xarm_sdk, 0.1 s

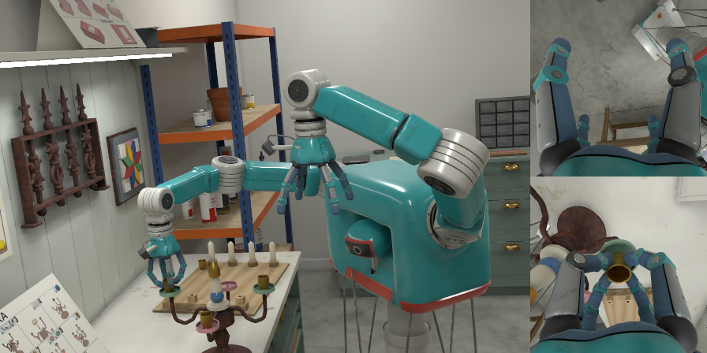R 586 -191 224, -2 2 -100, 1 -100 -2, 23, tips 0 -18 122, 18 0 122, 0 19 122, -18 0 122. L 385 274 489, 0 0 -100, 0 -100 0, 126, tips 0 73 123, 73 0 123, 0 -73 123, -73 0 123. Base. Camera 891 1271 774, -37 -91 -20, -91 39 -9
right.set_servo_cartesian([586.4, -190.6, 224.3, -179.1, 1.1, 0.4])
right.set_gripper_position(154)
right.move_thumb(0.0, -17.7, 121.7)
right.move_index(17.9, 0.0, 121.9)
right.move_middle(0.0, 18.6, 122.2)
right.move_ring(-18.4, 0.0, 121.6)
left.set_servo_cartesian([384.6, 274.3, 489.3, 180.0, 0.0, 0.0])
left.set_gripper_position(850)
left.move_thumb(0.0, 72.7, 123.1)
left.move_index(72.8, 0.0, 123.1)
left.move_middle(0.0, -72.8, 123.1)
left.move_ring(-72.8, 0.0, 123.1)
base.move(0.0, 0.0, 0.0)

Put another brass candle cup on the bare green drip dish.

right.set_servo_cartesian([585.4, -189.9, 223.7, -179.5, 1.4, -26.6])
right.set_gripper_position(59)
right.move_thumb(0.0, -14.7, 120.7)
right.move_index(13.9, 0.0, 120.9)
right.move_middle(0.0, 14.6, 121.2)
right.move_ring(-14.4, 0.0, 120.6)
left.set_servo_cartesian([384.2, 274.1, 489.7, 180.0, -0.1, 0.0])
